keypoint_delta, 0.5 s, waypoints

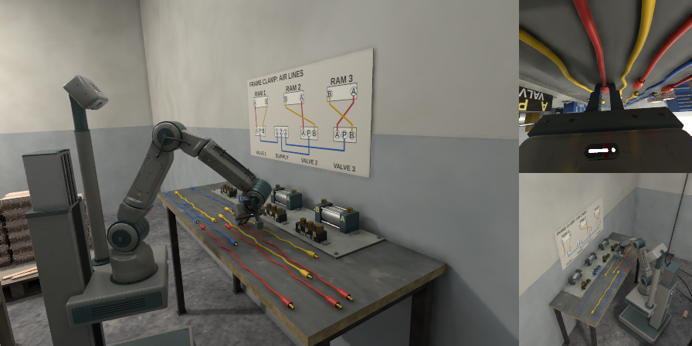R -89 414 1107, -35 69 63, -88 0 -48, 14. Base. Camera 429, -1 20 98, 100 4 0

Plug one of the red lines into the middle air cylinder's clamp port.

R505437513515507495541516505 B500500500
